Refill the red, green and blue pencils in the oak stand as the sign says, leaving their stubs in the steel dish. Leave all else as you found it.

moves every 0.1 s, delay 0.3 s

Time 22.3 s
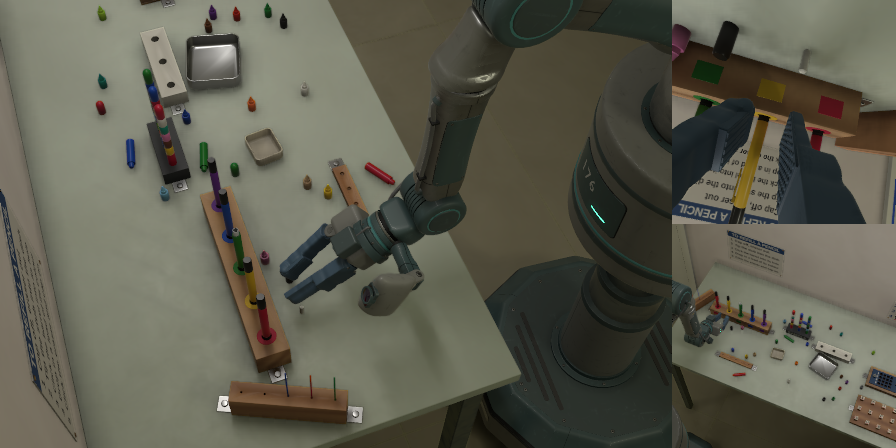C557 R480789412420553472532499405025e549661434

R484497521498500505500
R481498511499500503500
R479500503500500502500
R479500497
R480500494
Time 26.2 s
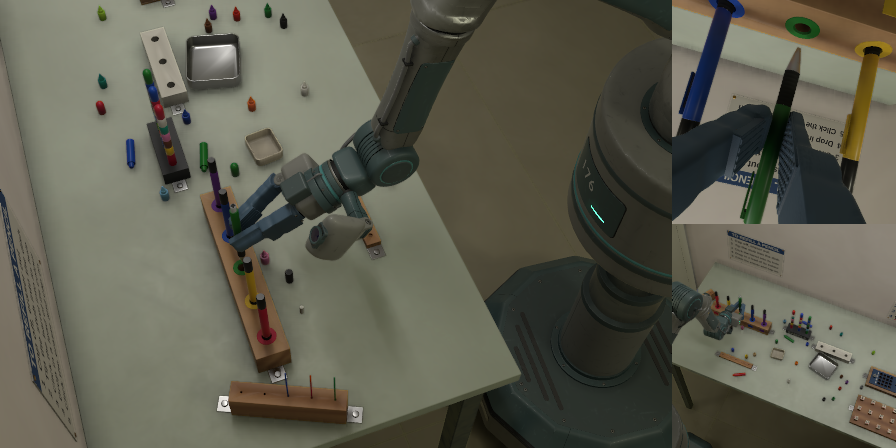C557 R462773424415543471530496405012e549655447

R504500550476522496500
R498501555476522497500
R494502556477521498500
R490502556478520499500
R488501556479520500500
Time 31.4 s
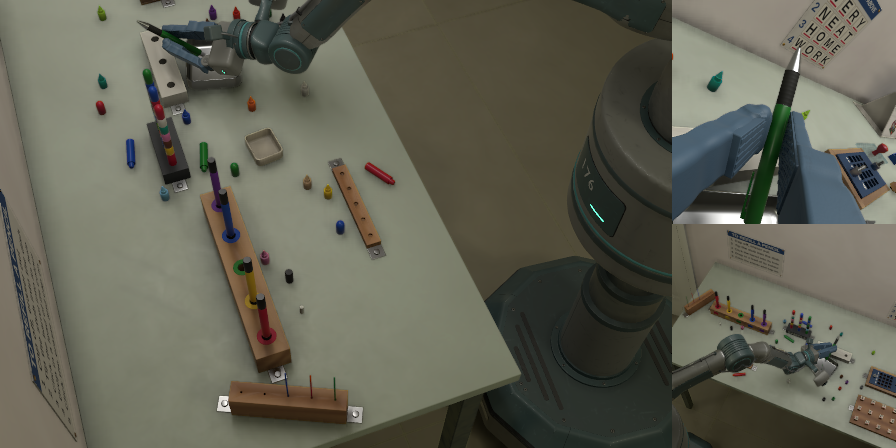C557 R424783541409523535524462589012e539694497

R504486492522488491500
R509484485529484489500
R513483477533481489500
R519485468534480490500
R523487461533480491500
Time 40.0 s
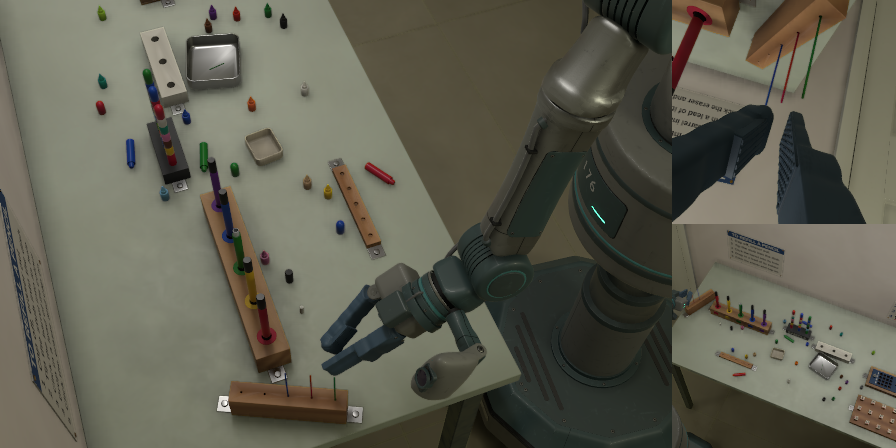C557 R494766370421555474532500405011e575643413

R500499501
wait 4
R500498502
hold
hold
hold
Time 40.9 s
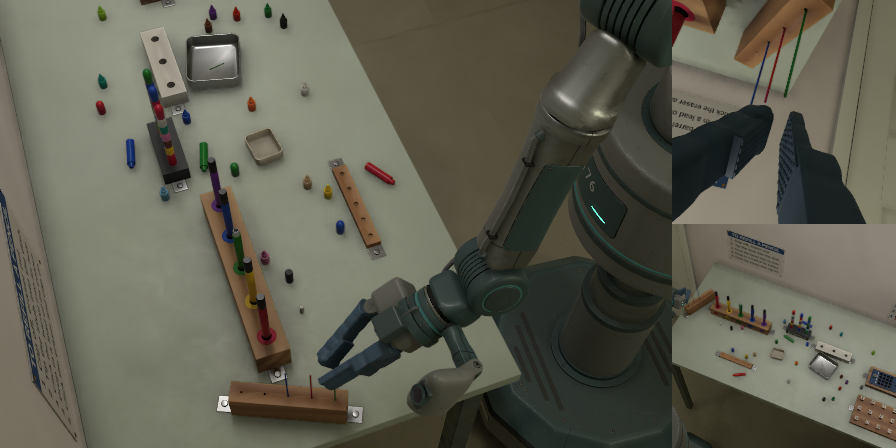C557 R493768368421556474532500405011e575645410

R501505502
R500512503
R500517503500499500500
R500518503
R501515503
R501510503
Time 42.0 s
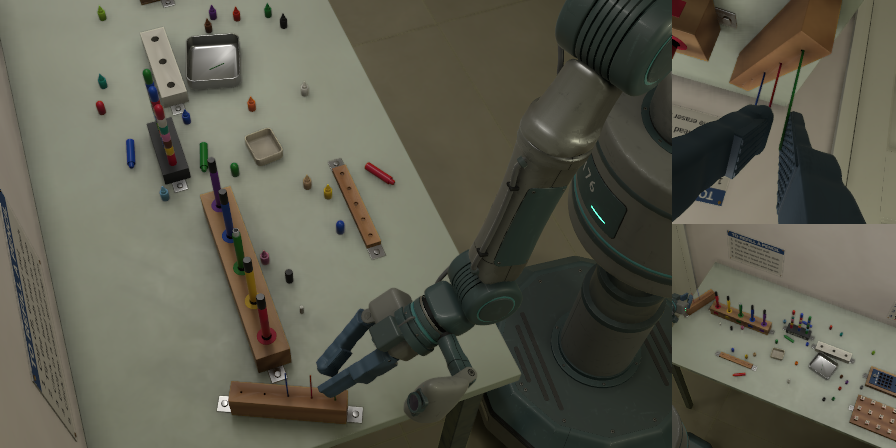C557 R493777369421556473533500405011e570652408

hold
hold
hold
hold
hold
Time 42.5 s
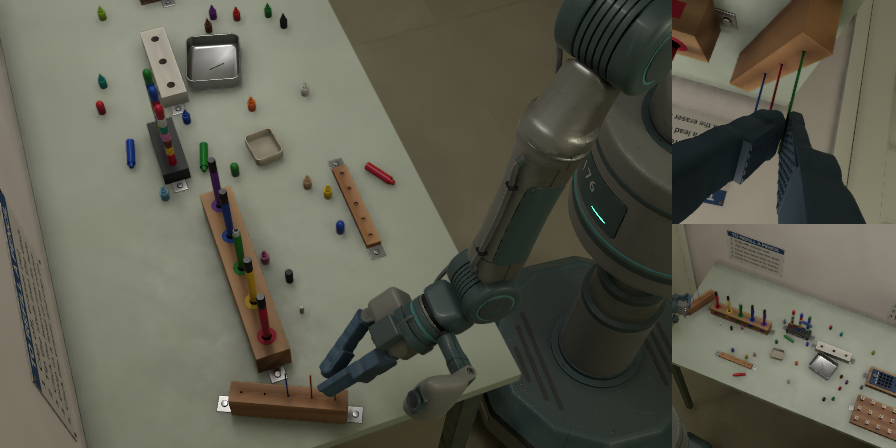C557 R493777369421556473533500405002e570652408

R500496501
R500493501
R501488501
R501485501
R501483501
R501482501
R501482501
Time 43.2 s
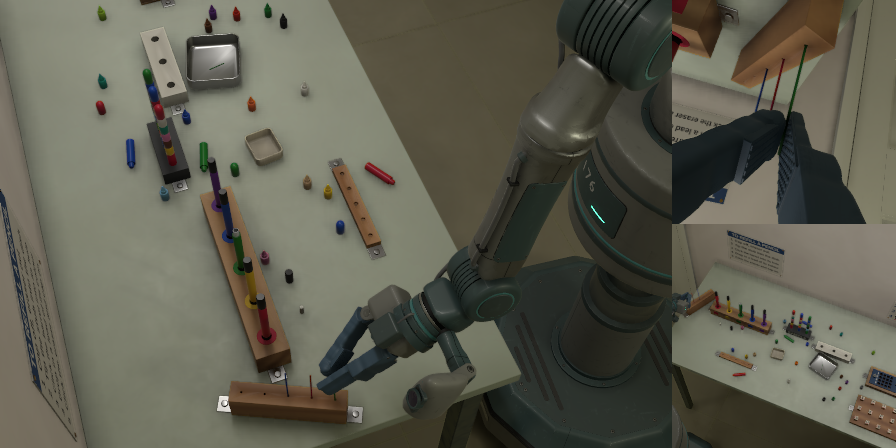C557 R493775369421555473533500405002e571650409

R501481501
R501481501
R500479501
R500474502
R499467505
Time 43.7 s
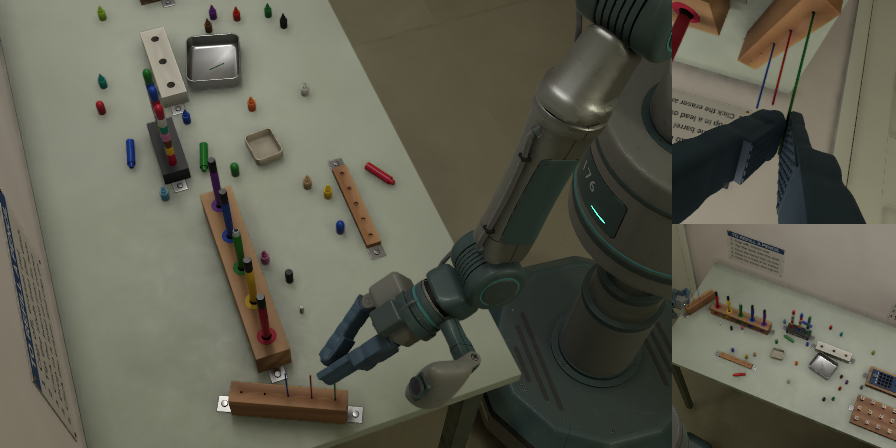C557 R493767369421556473533500405002e575644412

R496462512
R492461519
R486466529
R482473537
R478481543
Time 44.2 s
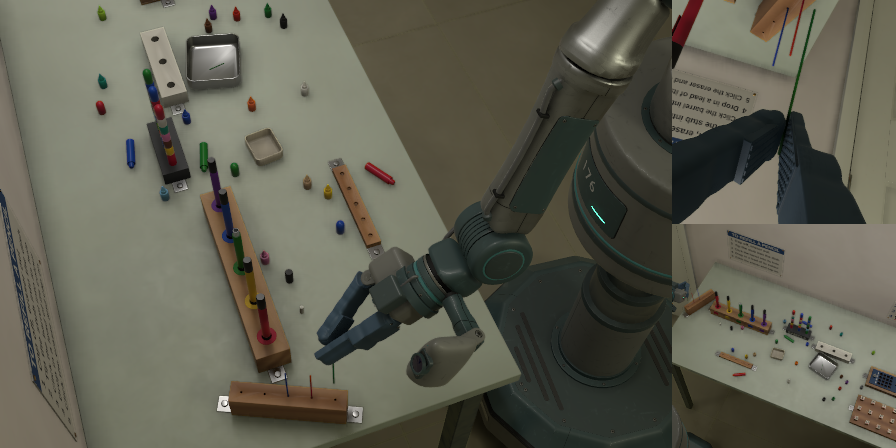C557 R492753371421555473533500405002e581634419

R476486546
R474488548
R472488548
R470488546
R469489544
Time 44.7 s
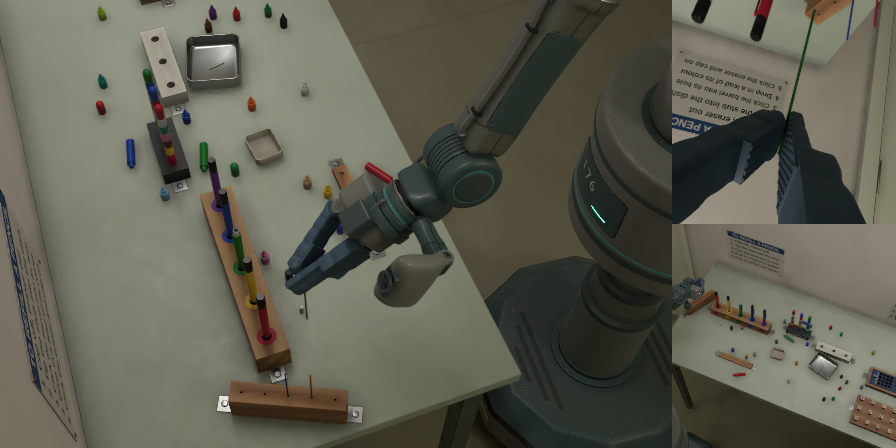C557 R482740390422556472533499406002e582626434

R469490542501501501500
R471492539
R476497532
R482502524500501500500
R489505514
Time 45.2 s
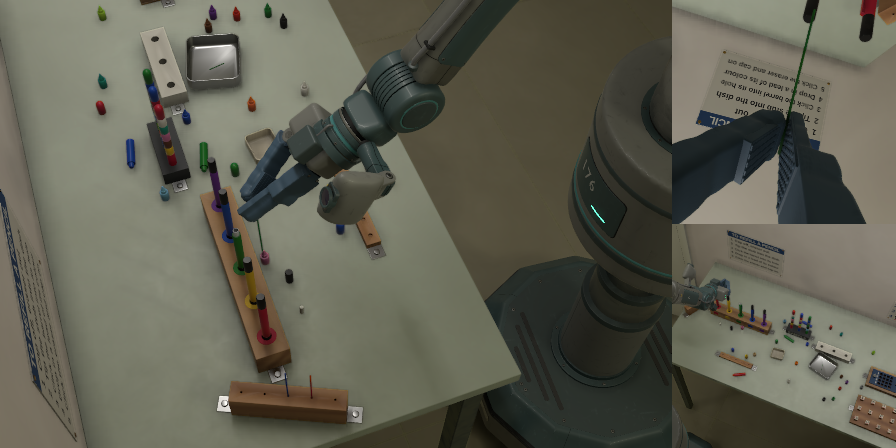C557 R467735413422556472533499406002e577626447

R495506507
R499504502
hold
hold
hold
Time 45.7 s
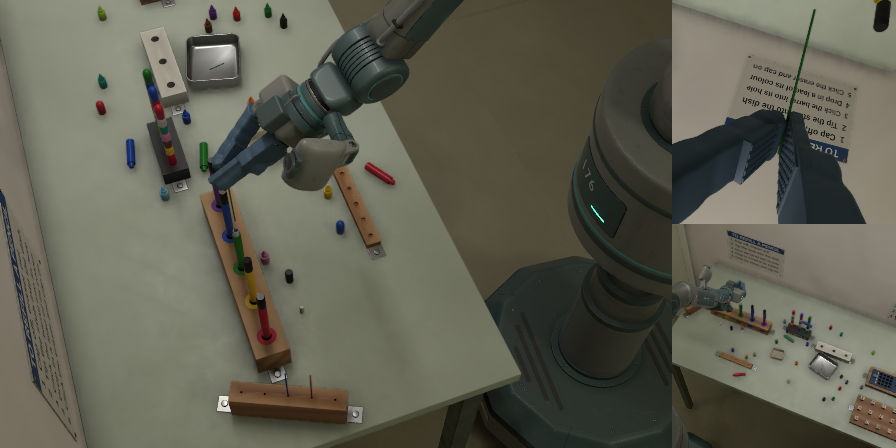C557 R458737424421556473532499405002e572629452

R502499500
hold
R502501500
R501503500499500501500
R501505499
R502504499
R502504499
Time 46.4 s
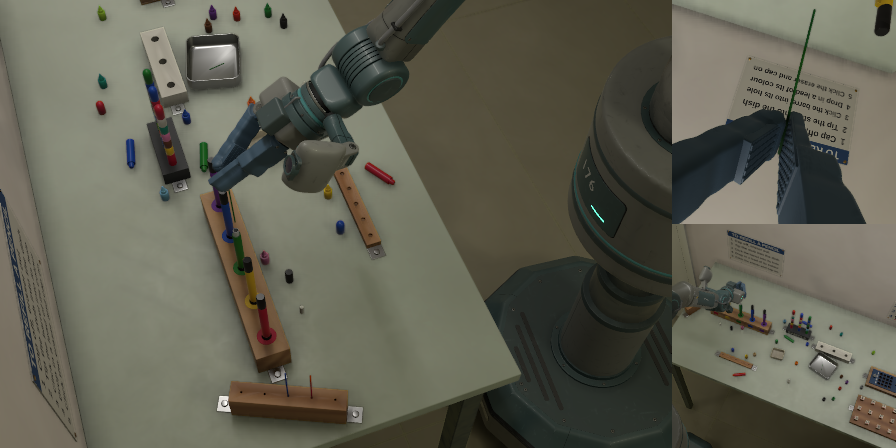C557 R458738424421555473532499405002e572629452

R502503500
R501503500
R501503500
R501504500
R501504500
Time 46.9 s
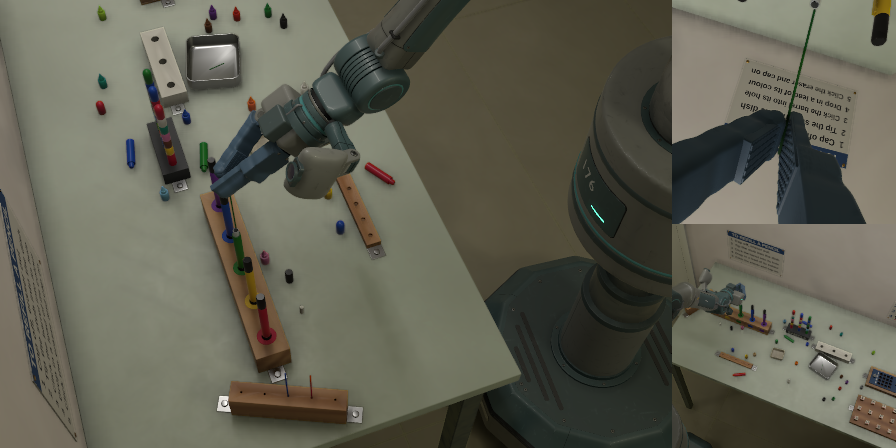C557 R459741424421555472532499405002e570631451

R501504500
R501503500
R501503500
R501503500
R501502500
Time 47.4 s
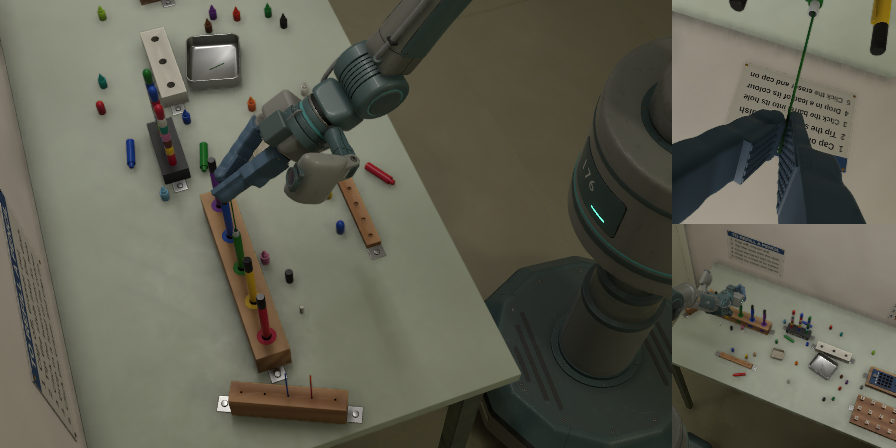C557 R459743424421555472532499405002e568632451

hold
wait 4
R502499499
hold
hold
hold
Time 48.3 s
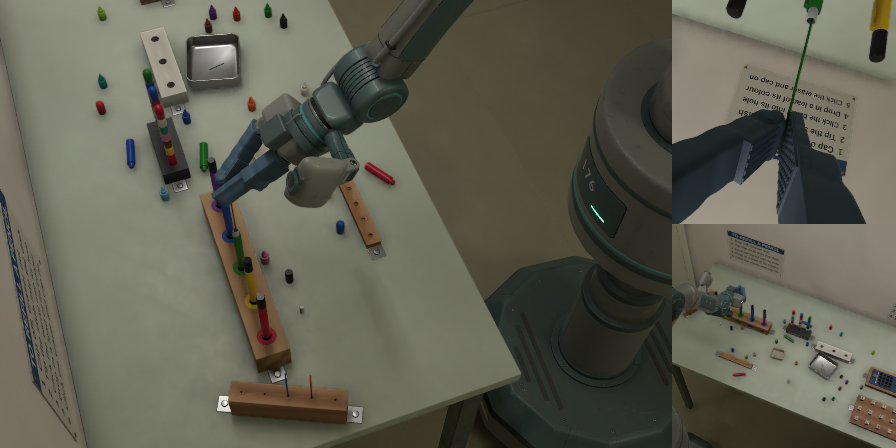C557 R459745424421555473532499405002e567633451

R501501500
R501504500
R501510500
R501515500
R501521500
R501524500
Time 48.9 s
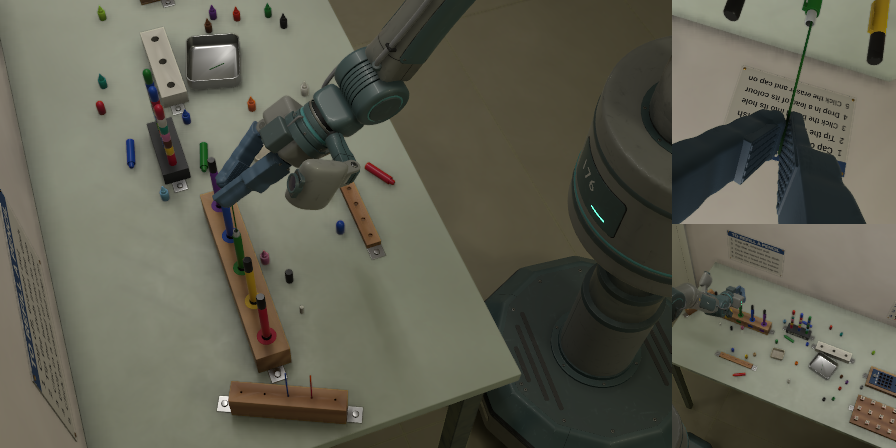C557 R459746424421555473532499405002e567634451

R502527500
R501526500
R501520500
R501513500
R502505500
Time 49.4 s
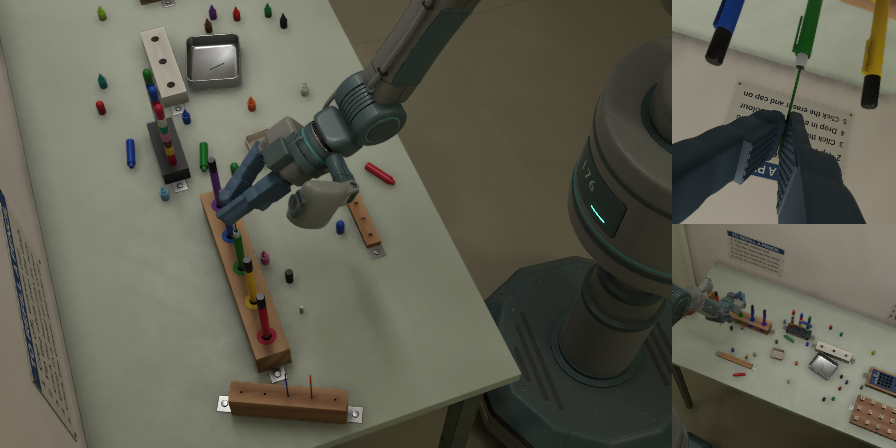C557 R459757424421555473532499405002e560641449

hold
hold
R501499500500500500510
R501499500500500500505
hold
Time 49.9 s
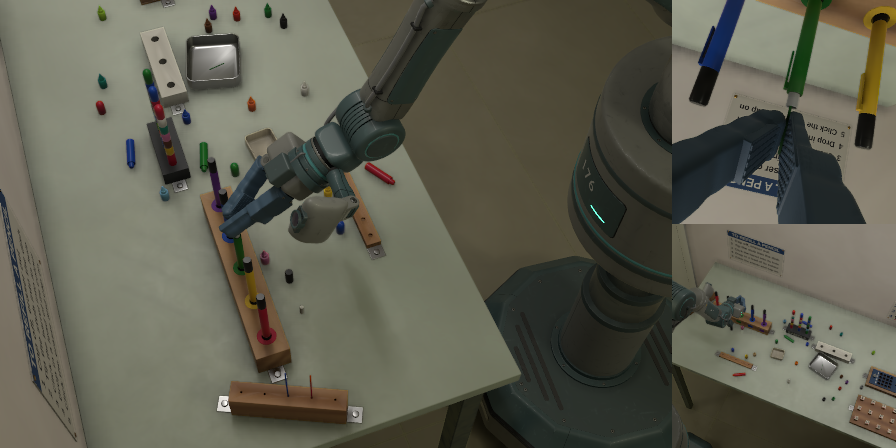C557 R459764424421554473532499405002e556645449

hold
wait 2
R501497500
R502495499
R506493499
R511492500
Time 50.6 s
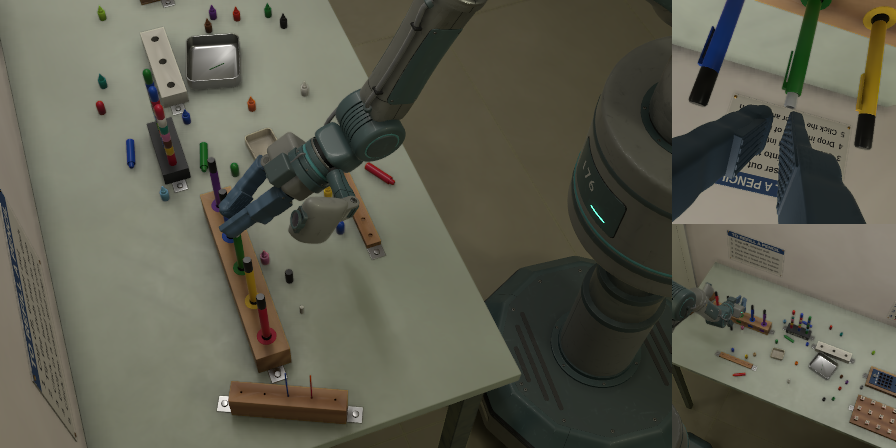C557 R459764424421555473532499405011e556645449

R516493503
R520495506
R521500505500500500504
R521506501
R521514493
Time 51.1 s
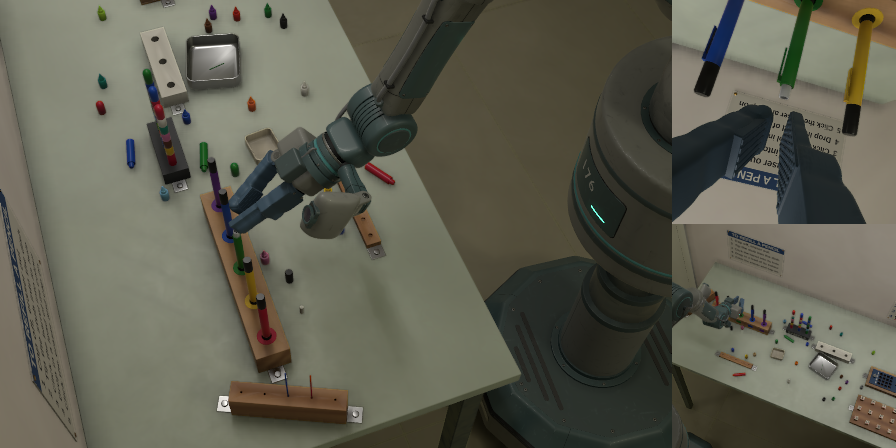C557 R465761424421554473532499405011e560641449

R522522484
R522530477
R521535473500500499500
R517537474
R513538479
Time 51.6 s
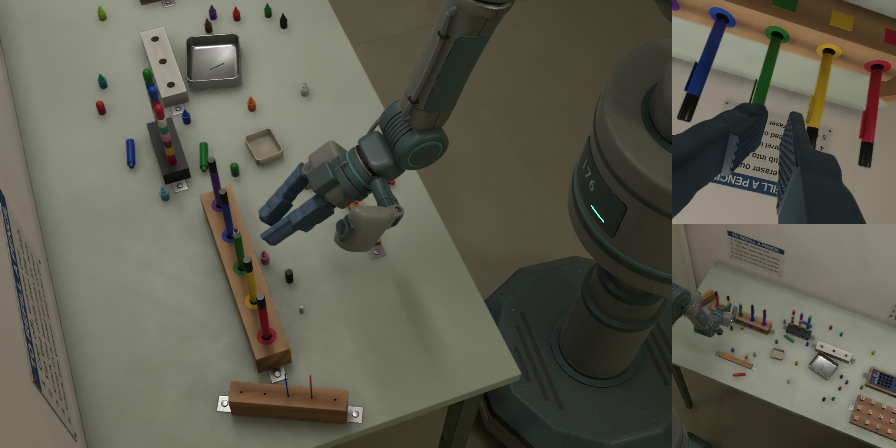C557 R474768420421555473532499405015e559642446

R510536486501499500500
R507530493
R504522497
R502514500
R501507500
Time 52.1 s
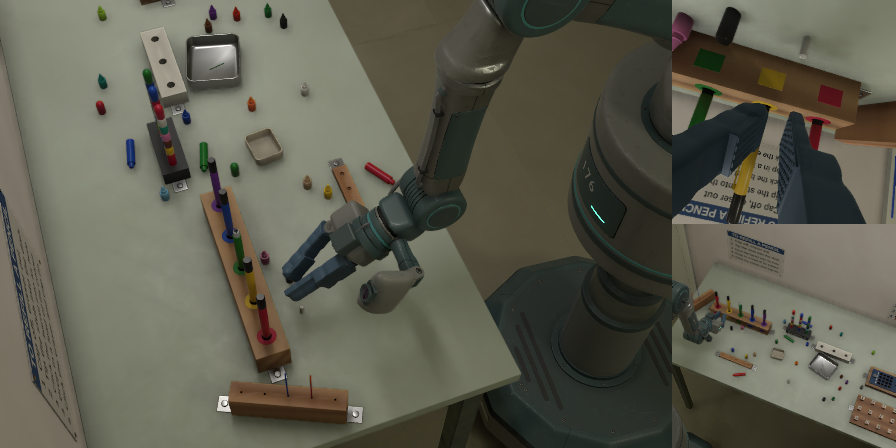C557 R481789409421556473532500405015e550660433

hold
hold
hold
R500503500
R499509499499500500500
R498513499
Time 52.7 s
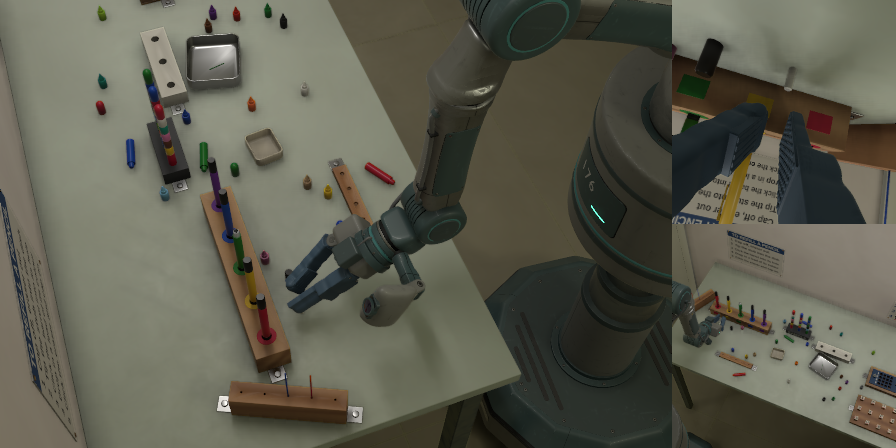C557 R482794409421556473533500405015e548664432

R499513501
R500510502
R500506503
R500502503
hold
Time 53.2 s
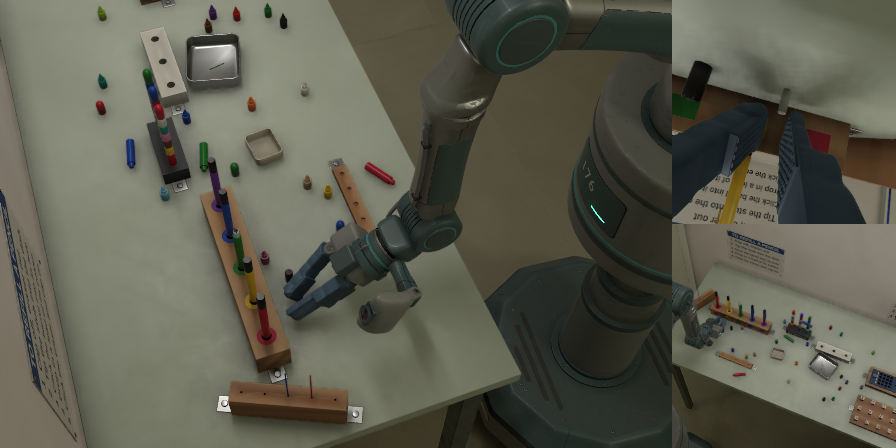C557 R481799409422556473533499405015e546669431

R501500501
R501500501500500500485
R501499501
hold
hold
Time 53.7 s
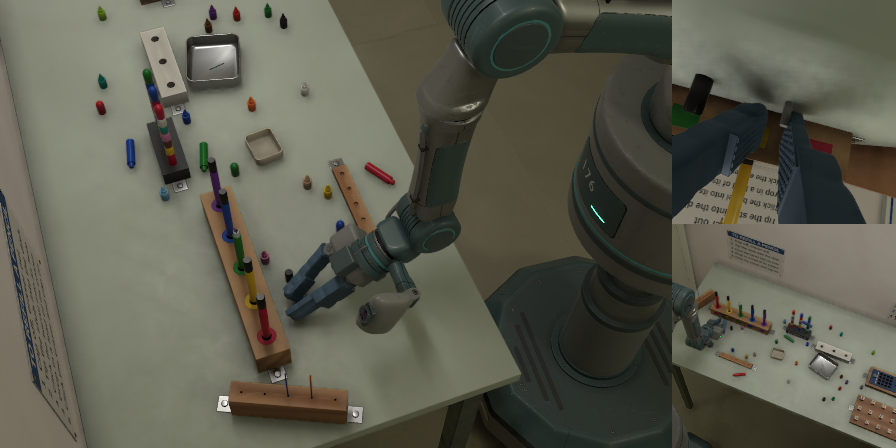C557 R481801410421555472533499405015e545671431

hold
hold
R501495500
R501490500
R501483500499500501500
R500477501498500503500
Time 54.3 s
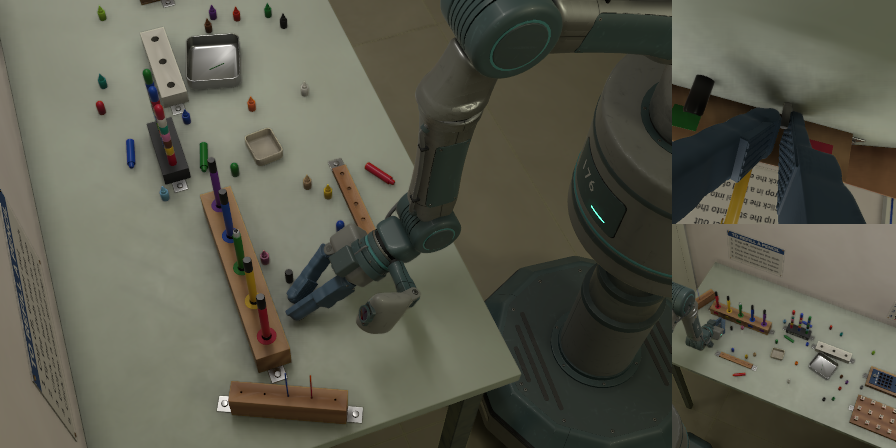C557 R481801410421555473532499405005e545671431

R499467501497501506500
R499457500496501508500
R499450499495500510500
R499448500494500511500
R497452502493500511500
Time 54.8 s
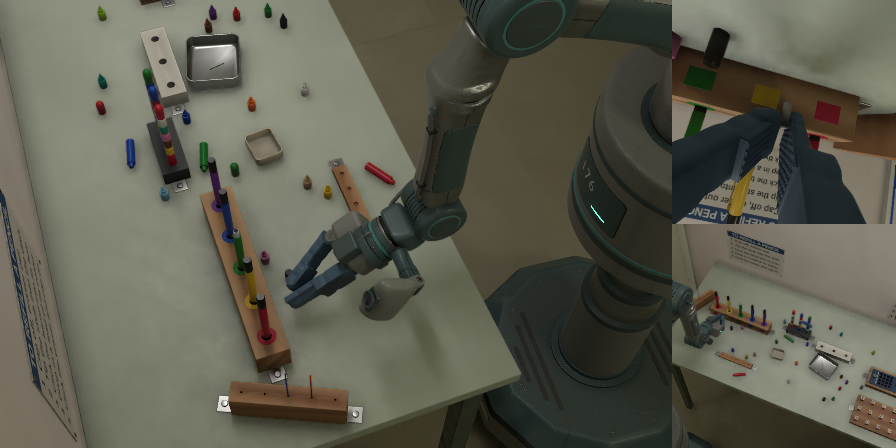C557 R480789410418550472532498405005e548664433

R493458504494500511500
R485467509495500509500
R478475514496501507500
R470483520497501505500
R467490523498500504500
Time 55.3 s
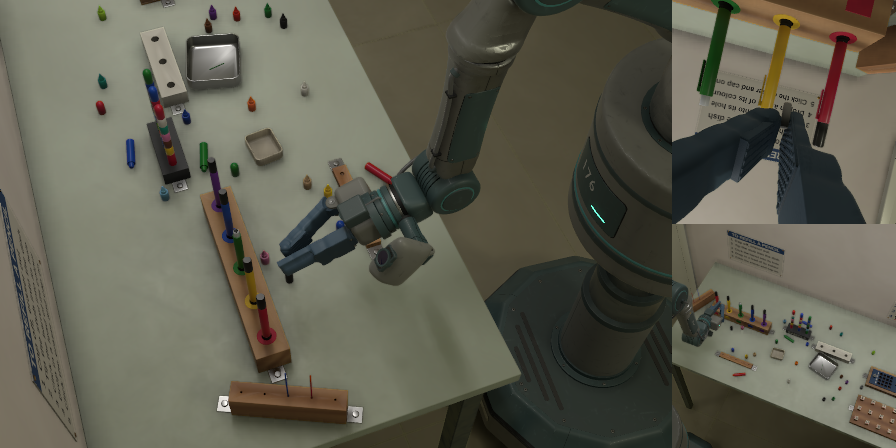C557 R478766411411532467533495406005e554652436

R469496522
R475498517499500502500
R484500511
R491500507
R497499503
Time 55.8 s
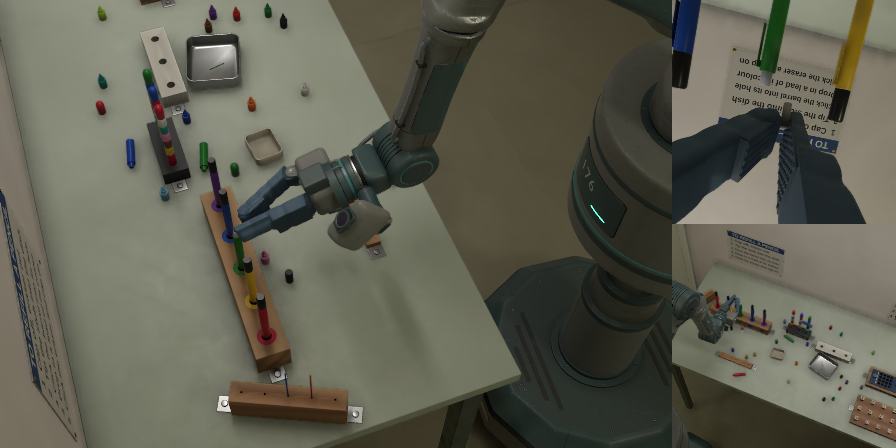C557 R462760421409524466533493406005e551653446

hold
hold
R501500501500501504500
R502502501500501507500
R503503501
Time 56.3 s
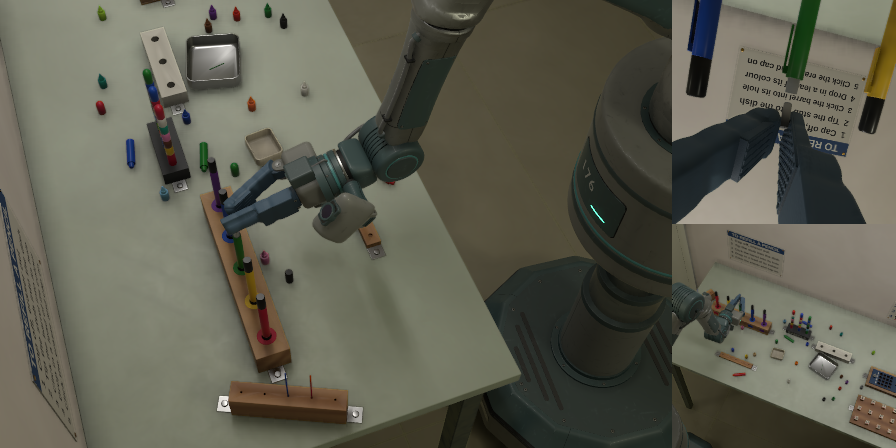C557 R459760423409523467533493406005e549655449

R503501500
R503500501
R503501501
R503501501
R502501500501500498500
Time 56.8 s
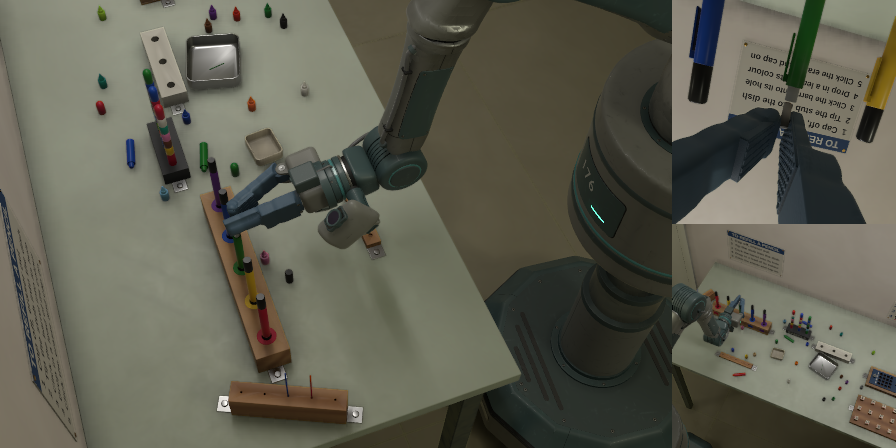C557 R460762424407517467532495405005e547659448

R501501500503500492500
R499501499504499487500
R498500499506499484500
R497501499507499482500
R497501498507499482500
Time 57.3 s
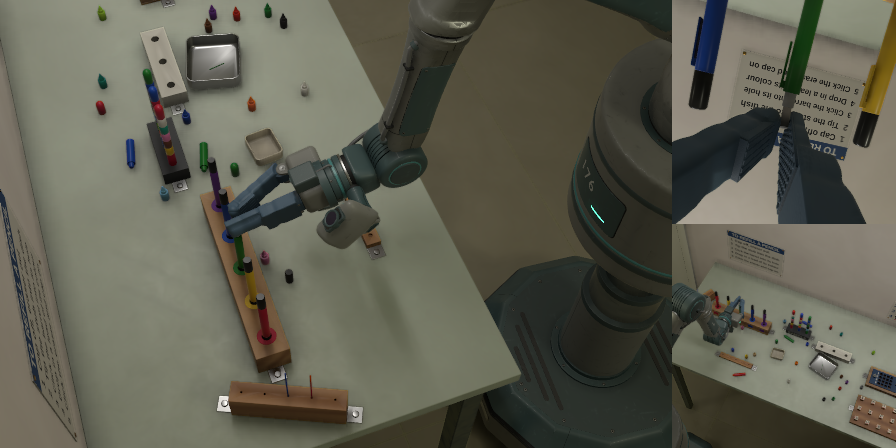C557 R460763424409527468532495405005e549655449

R499502499506499483500
R500500500504500489500
R501499501502500495500
hold
R501499500
